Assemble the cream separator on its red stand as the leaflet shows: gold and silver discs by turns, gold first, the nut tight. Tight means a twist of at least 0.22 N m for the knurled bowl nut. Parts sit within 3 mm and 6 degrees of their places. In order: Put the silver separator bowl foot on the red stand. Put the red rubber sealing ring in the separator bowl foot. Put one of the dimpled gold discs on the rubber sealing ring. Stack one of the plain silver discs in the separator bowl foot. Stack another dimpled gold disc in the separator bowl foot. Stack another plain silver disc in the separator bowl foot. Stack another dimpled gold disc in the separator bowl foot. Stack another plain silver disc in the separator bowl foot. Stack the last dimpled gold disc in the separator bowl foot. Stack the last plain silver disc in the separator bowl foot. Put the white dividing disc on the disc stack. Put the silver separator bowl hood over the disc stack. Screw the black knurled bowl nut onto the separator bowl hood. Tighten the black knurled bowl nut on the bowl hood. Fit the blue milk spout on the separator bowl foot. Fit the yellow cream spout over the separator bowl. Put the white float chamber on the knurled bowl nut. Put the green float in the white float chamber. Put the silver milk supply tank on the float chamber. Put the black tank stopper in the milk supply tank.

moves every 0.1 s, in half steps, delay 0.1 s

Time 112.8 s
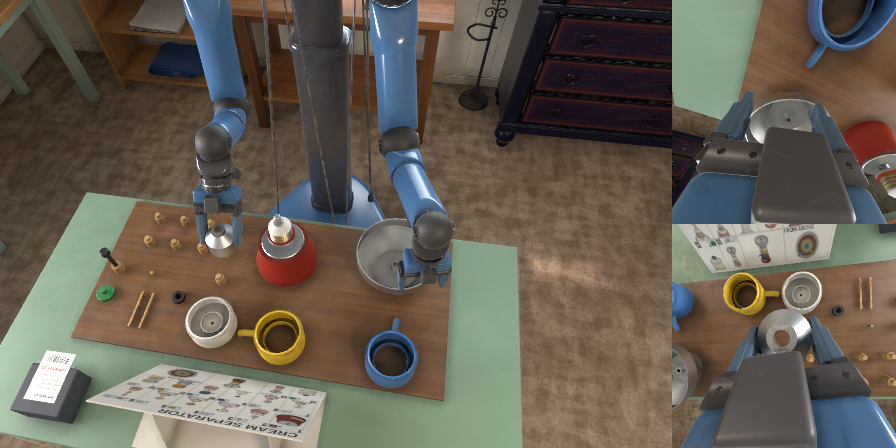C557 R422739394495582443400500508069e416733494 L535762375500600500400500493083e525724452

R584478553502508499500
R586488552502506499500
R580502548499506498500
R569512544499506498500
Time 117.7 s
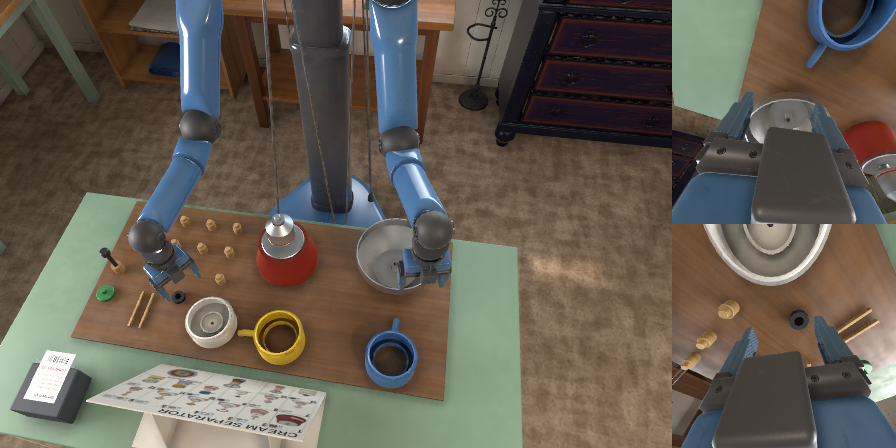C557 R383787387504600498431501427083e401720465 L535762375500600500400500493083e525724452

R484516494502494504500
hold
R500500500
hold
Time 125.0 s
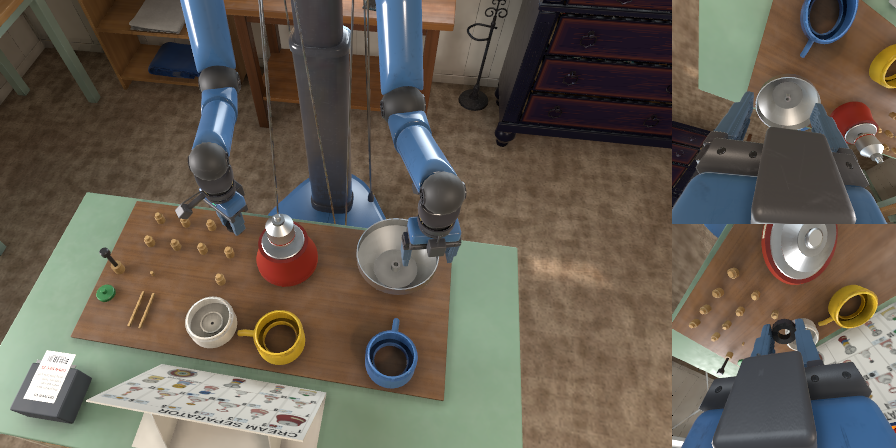C557 R427740404500600500578500438032e417699482 L535731375500600500400500493083e525694452

R540500515500462500500
R538500516500462500500
R538502516500464500500
R540504515500464500500
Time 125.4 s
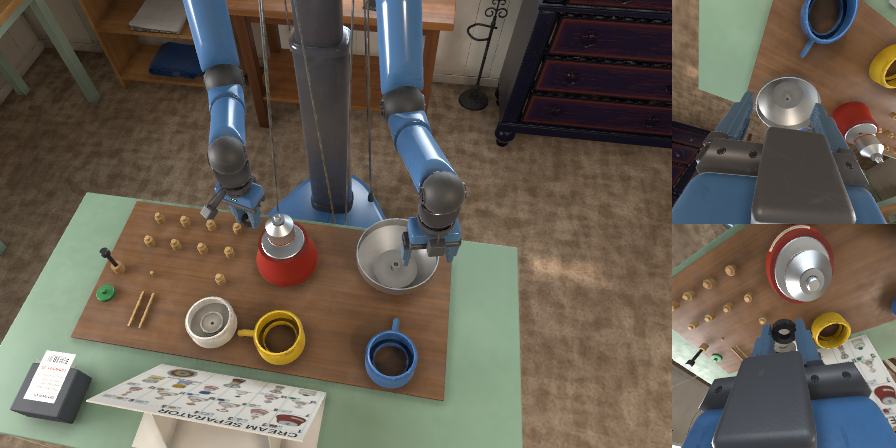C557 R436740408499600500593500463032e420700484 L535731375500600500400500493083e525694452

R540504515500464500500
R539506514501464497500
R537508514501466497500
R532508514500468500500
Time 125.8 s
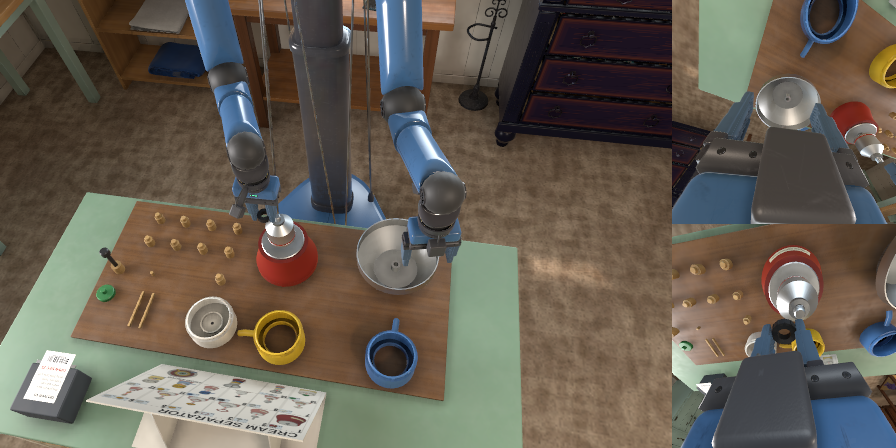C557 R445741411500600500600500490032e422700486 L535731375500600500400500493083e525694452

R524506509500478500500
R514502507500488500500
R506500504500494500500
hold
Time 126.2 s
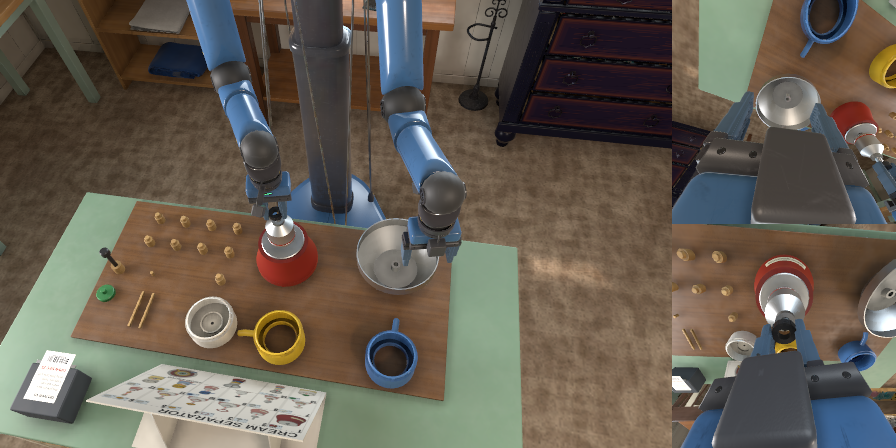C557 R450743414500600500600500508032e423700487 L535731375500600500400500493083e525694452

hold
hold
R499506498
R499514498
R500514500
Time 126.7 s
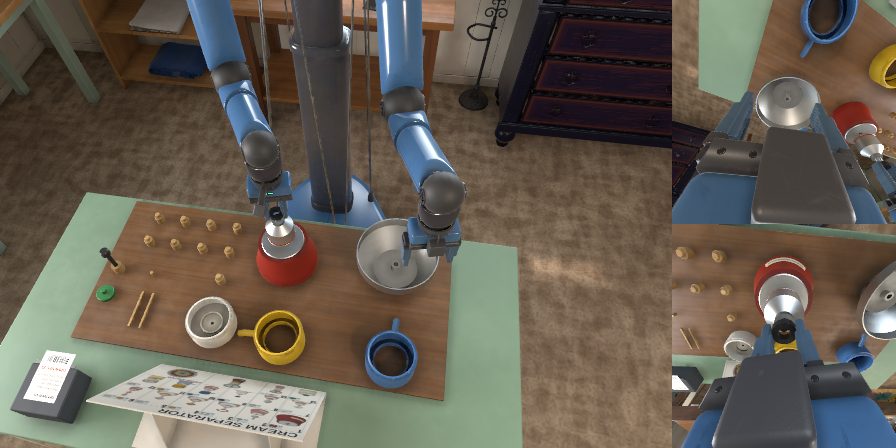C557 R450744413500600500600500509032e423701487 L535731375500600500400500493083e525694452

R501510502
R501506502
hold
hold
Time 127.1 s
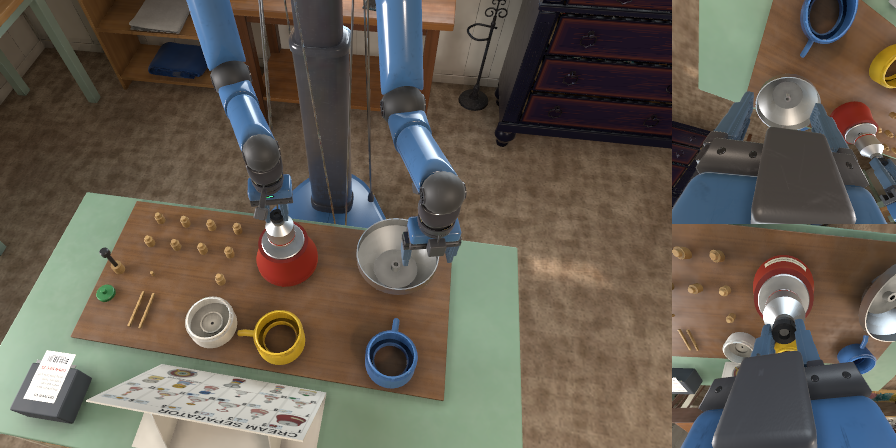C557 R450745414500600500600500509032e423701487 L535731375500600500400500493083e525694452

R500502500500546500500
R500502500500590500500
R498502501500604500500
R498502501500608500500
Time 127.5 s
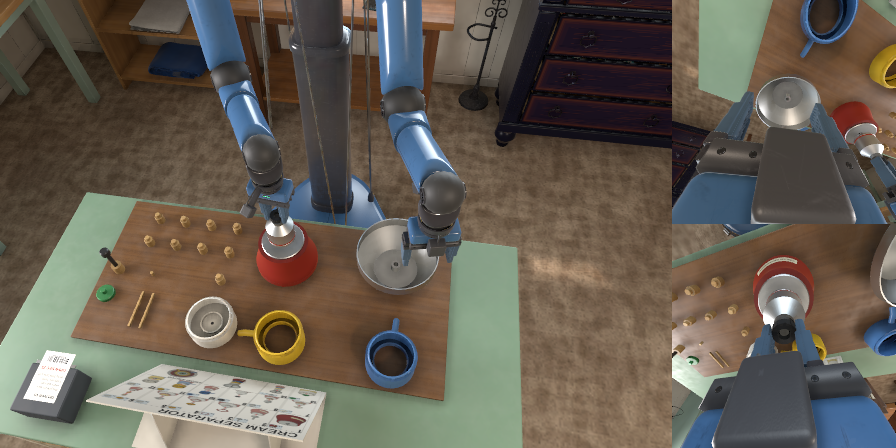C557 R450745413500600500594500466032e423701487 L535731375500600500400500493083e525694452

R500502500500608500500
R500502500500606500500
R498502501500608500500
R498502501500608500500
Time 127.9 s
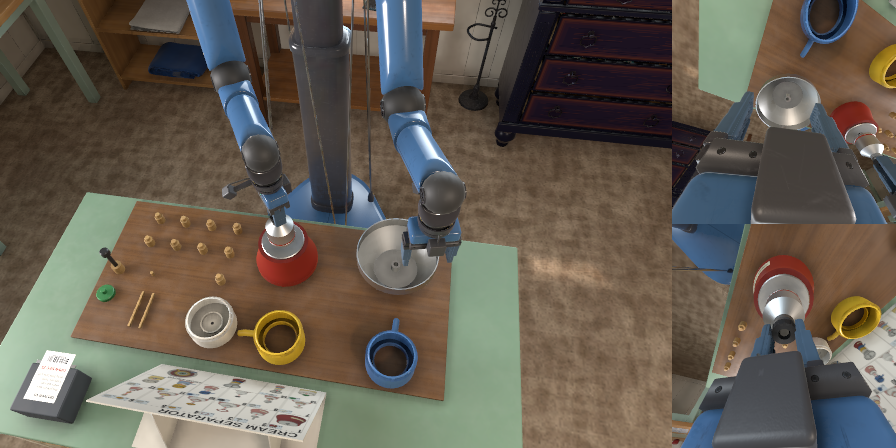C557 R450746413500600500539500408032e423701487 L535731375500600500400500493083e525694452

R500502500500608500500
R500502500501608502500
R498502501500608500500
R499502503500608500500
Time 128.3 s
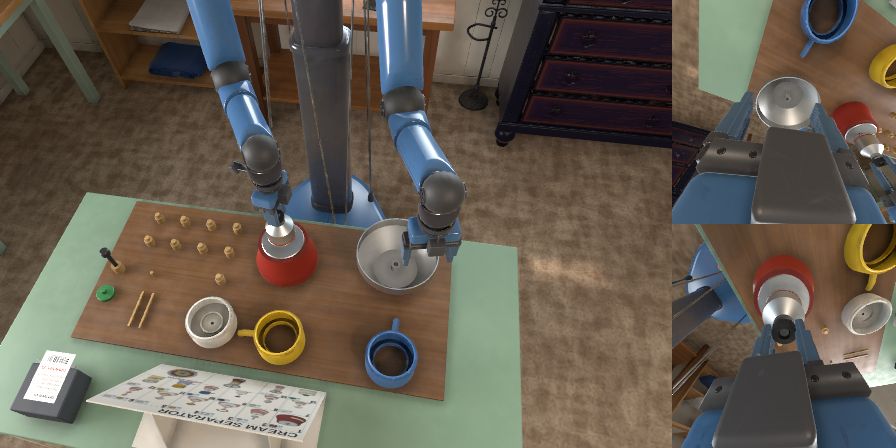C557 R450746413500600500459500409032e423701487 L535731375500600500400500493083e525694452

R499502503500606500500
R500502500502606499500
R500502500502608499500
R501502502502608499500
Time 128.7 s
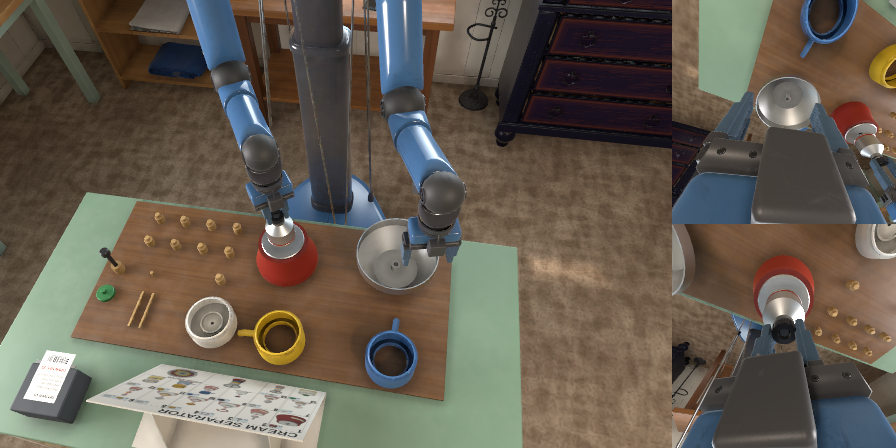C557 R450746413500600500406500467032e423701488 L535731375500600500400500493083e525694452

R501502502500606500500
R501502502500606500500
R500502500502608499500
R500502500502606499500
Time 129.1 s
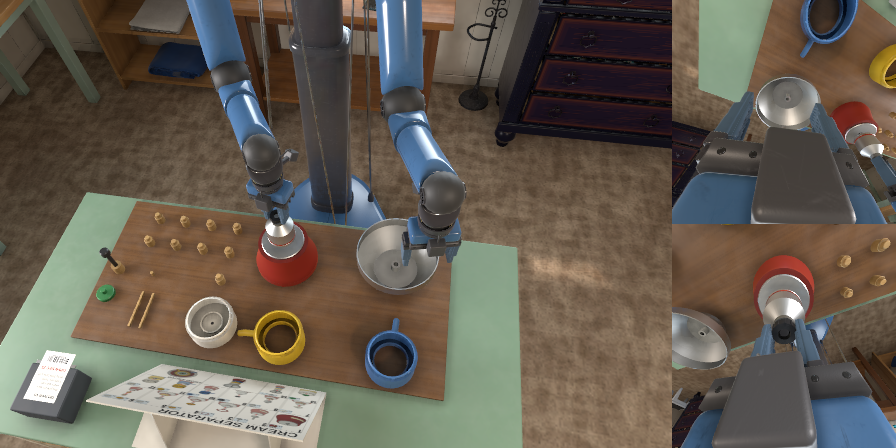C557 R450746414500600500412500547032e423701488 L535731375500600500400500493083e525694452

R501502502500606500500
R501502502499608498500
R500502500499606498500
R500502500500606500500
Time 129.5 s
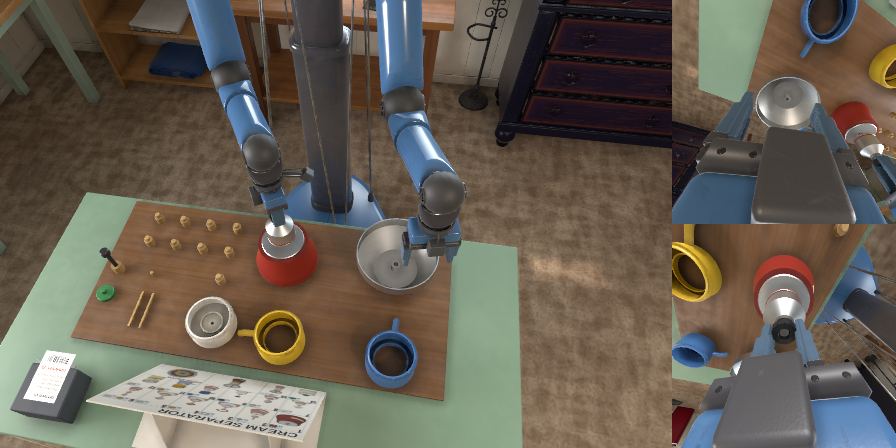C557 R450746414500600500484500599032e423701488 L535731375500600500400500493083e525694452

R500502500500608500500
R500502500500608500500
R500502500499606498500
R500502500499598498500
